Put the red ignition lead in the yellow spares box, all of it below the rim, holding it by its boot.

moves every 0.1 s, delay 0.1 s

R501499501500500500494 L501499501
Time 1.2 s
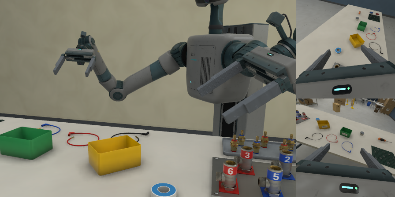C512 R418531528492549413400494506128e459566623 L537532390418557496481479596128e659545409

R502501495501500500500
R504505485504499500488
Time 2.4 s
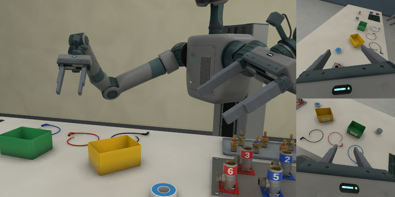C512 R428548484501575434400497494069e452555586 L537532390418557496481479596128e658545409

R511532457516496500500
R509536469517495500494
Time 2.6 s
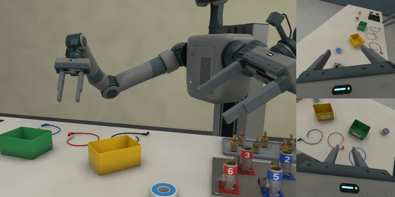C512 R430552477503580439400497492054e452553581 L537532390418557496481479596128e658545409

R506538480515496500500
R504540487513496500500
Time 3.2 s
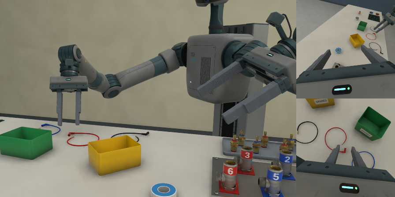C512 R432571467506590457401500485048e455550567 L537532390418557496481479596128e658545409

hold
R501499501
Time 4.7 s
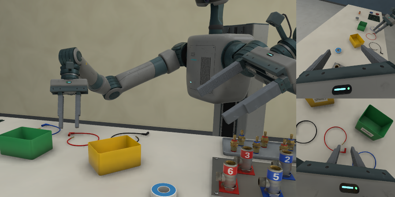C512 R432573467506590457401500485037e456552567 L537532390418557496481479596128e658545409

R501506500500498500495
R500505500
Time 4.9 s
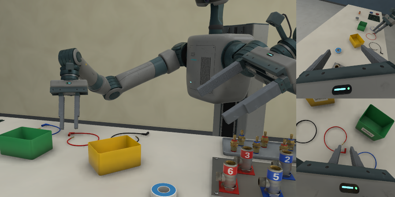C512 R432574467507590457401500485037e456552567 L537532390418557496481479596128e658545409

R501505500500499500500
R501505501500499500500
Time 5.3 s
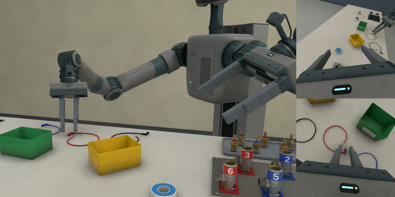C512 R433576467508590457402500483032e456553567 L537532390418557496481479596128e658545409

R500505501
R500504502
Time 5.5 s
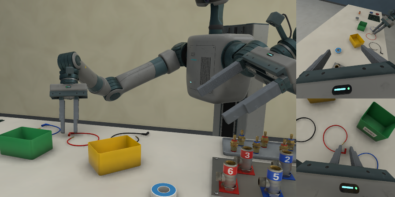C512 R432577467508590457402500482032e456553567 L537532390418557496481479596128e658545409

R501504502
R501504501
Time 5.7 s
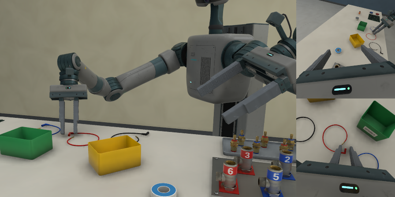C512 R432578467508590457402500482032e456554567 L537532390418557496481479596128e658545409

R501504501
R500504501
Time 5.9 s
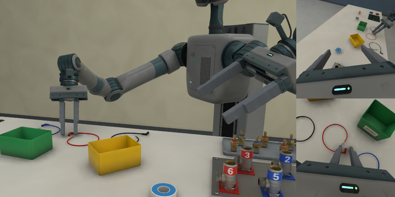C512 R432579467508590457402500482032e457554567 L537532390418557496481479596128e658545409

R500499501
hold
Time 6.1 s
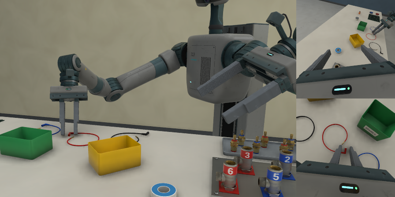C512 R432579467508590457402500482032e457554567 L537532390418557496481479596128e658545409

hold
R501499501
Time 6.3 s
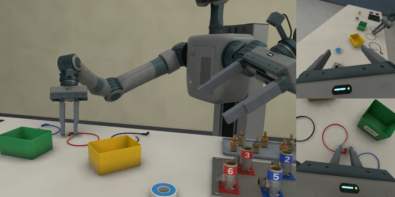C512 R432579467508590457402500482032e457554567 L537532390418557496481479596128e658545409

hold
hold
R501499501500500500468
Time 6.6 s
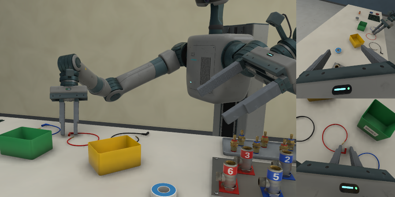C512 R432579467508590457402500483032e457554567 L537532390418557496481479596128e658545409

hold
hold
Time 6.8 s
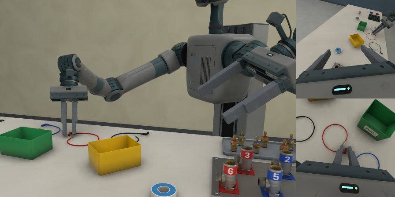C512 R433579467508590457402500483007e457554567 L537532390418557496481479596128e658545409

R500498501
hold
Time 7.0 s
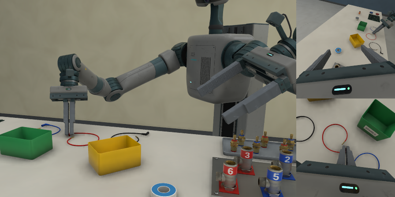C512 R432579467508590457402500483004e457554567 L537532390418557496481479596128e658545409

hold
hold
R501493501
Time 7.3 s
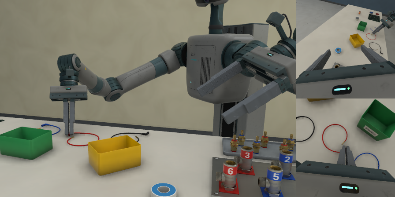C512 R432579467508590457402500483004e456554567 L537532390418557496481479596128e658545409

R501485501
R500470500
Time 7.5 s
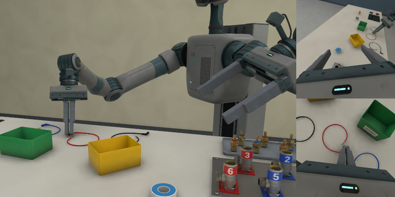C512 R432578467508590457402500483004e456554567 L537532390418557496481479596128e658545409

R500457499500499501500
R499445496499498502500
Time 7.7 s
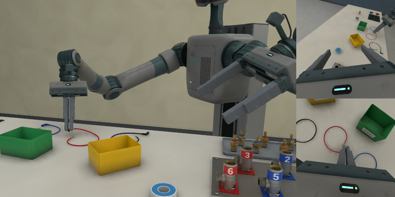C512 R432570467508590457402500482004e455549566 L537532390418557496481479596128e658545409

R498439493499498503500e494462482
R497435489499497504500e495455479
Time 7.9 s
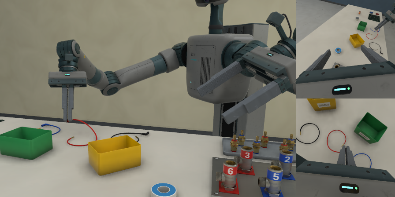C512 R432563466507590457402499481004e454546565 L537532390418557496481479596128e658545409

R495434486499496506500e493444482
R495434483498495507500e494440484
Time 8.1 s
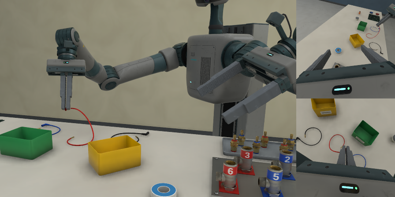C512 R431552463506590457402496480004e453539561 L537532390418557496481479596128e658545409

R495434483497494508500e498443483
R496434484497494508500
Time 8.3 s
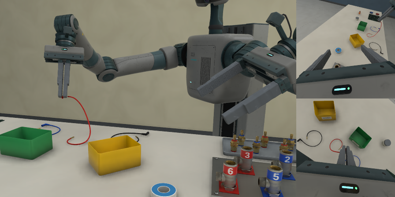C512 R430540460503590456403492476004e452528559 L537532390418557496481479596128e658545409

R497434487497494509500
R499434489498494509500
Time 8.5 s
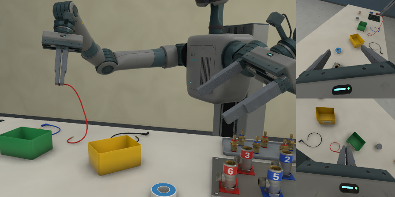C512 R429529457501589455405487473004e452519556 L537532390418557496481479596128e658545409

R501434492498494509500
R505434493497494508500
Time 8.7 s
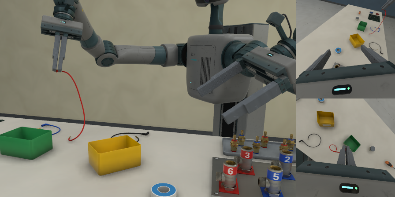C512 R429518455498589454407482469004e453510553 L537532390418557496481479596128e658545409

R509434492497494508500e514453485
R514435490497494508500e518454481
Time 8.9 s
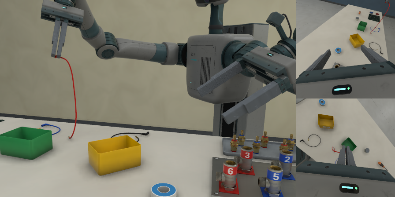C512 R430506454495588452409477466004e455500551 L537532390418557496481479596128e658545409

R519436486498494508500
R524444482498494509500
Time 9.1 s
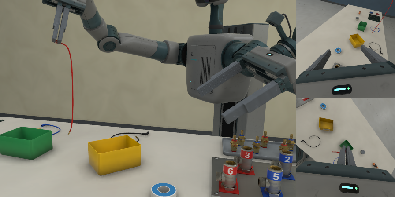C512 R432495451493587451411472463004e457492548 L537532390418557496481479596128e658545409

R529454478498494509500
R534470474497494509500
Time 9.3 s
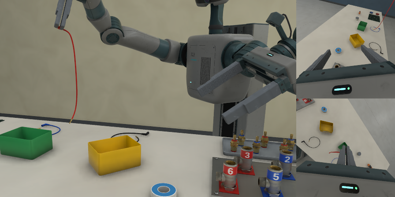C512 R438484447490586449415466459004e463481543 L537532390418557496481479596128e658545409

R537483471497494508500
R541493466497494508500
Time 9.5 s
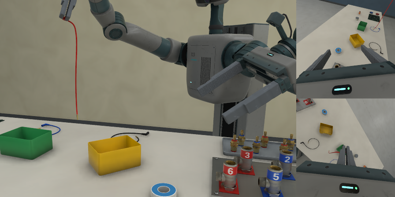C512 R443480443488585448418462458004e465479542 L537532390418557496481479596128e658545409

R546497463498494508500e519493480
R549498461497494508500
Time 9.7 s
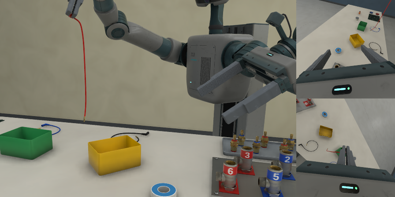C512 R449480437486583446421458455004e468478538 L537532390418557496481479596128e658545409

R550497461497494508500
R549498462497494508500
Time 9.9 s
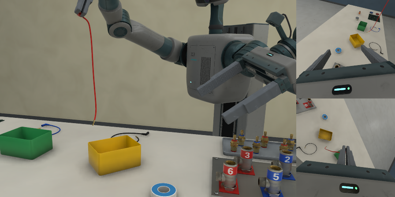C512 R458479430483582445425453453004e471477535 L537532390418557496481479596128e658545409

R546498464498494508500
R543498467498494508500e526489480
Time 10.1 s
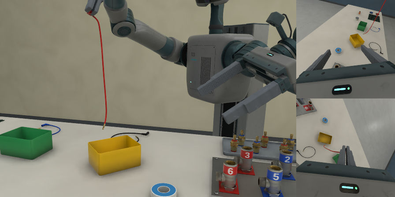C512 R467479423481580443429449451004e475476531 L537532390418557496481479596128e658545409

R539498471498494508500e524489483
R534498475497494507500
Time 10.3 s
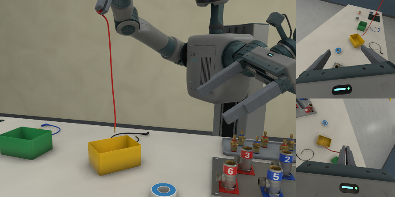C512 R474479416480579442434445449004e480474527 L537532390418557496481479596128e658545409

R529498479497494506500
R523498483498495505500e517495489
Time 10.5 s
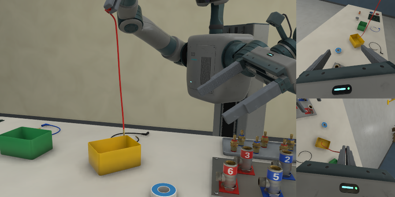C512 R481479411478576439439441447004e485472524 L537532390418557496481479596128e658544409

R518498487499497504500e515492494
R513498492e513490495
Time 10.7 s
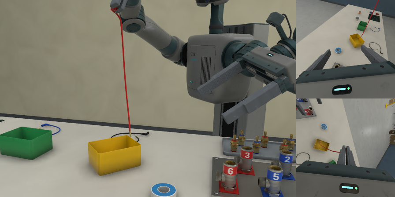C512 R484479408478576439441439446004e486472523 L537532390418557496481479596128e658544409

R509498496499499501500
hold
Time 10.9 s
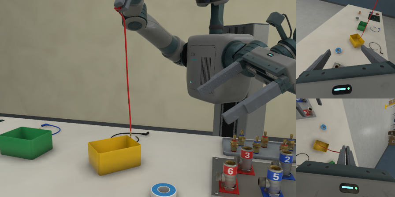C512 R486479407477575438443438446004e489469522 L537532390418557496481479596128e658544409

hold
hold
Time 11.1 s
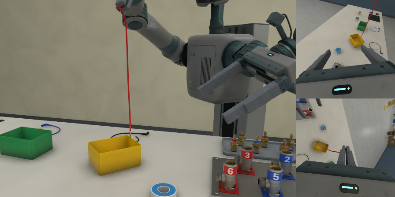C512 R486479406477575438443438446004e489469522 L537532390418557496481479596128e658544409

R501499502
hold
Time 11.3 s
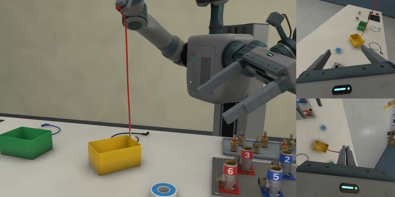C512 R486479406477575438443438446004e489470522 L537532390418557496481479596128e658544409

hold
hold
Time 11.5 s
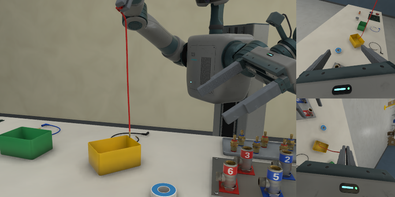C512 R486479406477575438443438446004e489470522 L537532390418557496481479596128e658544409

R501499502
hold
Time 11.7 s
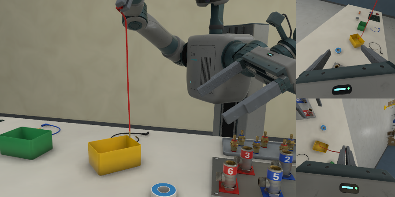C512 R486479406477575438443438446004e489470522 L537532390418557496481479596128e658544409

hold
hold
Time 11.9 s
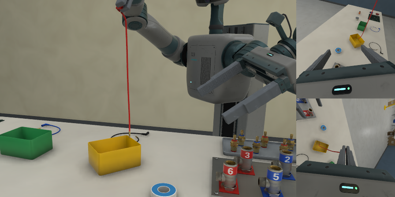C512 R487479406477575438443438446004e489470522 L537532390418557496481479596128e658544409

R501510501
R500521499
